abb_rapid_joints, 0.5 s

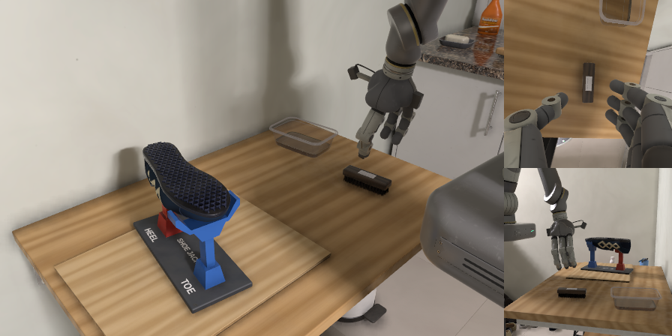R joints 15 19 -6 133 4 15 47, 477 -162 141, 22 -9 -97, 18 -97 14, 69, tips 0 -47 175, 30 45 178, 0 45 178, -30 45 178. Torso joints 783. Base. Camera -90 613 588, 70 -52 -49, -60 -80 -1
MoveAbsJ [15.1,19.5,-6.4,133.4,3.5,15.4,46.8], vmax, fine, tool0;
g_MoveTo 69.0;
Set_thumb [0.0,-47.5,175.4];
Set_index [30.3,45.2,177.7];
Set_middle [0.0,44.8,177.7];
Set_ring [-30.3,45.3,177.8];
Set_torso [782.8];
Set_base [0.0,0.0,0.0];

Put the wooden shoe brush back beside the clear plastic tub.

MoveAbsJ [15.2,17.0,-6.2,135.8,4.3,13.4,46.9], vmax, fine, tool0;
g_MoveTo 70.0;
Set_thumb [0.0,-47.9,175.4];
Set_index [30.3,45.6,177.8];
Set_middle [0.0,45.7,177.5];
Set_ring [-30.3,45.7,177.6];
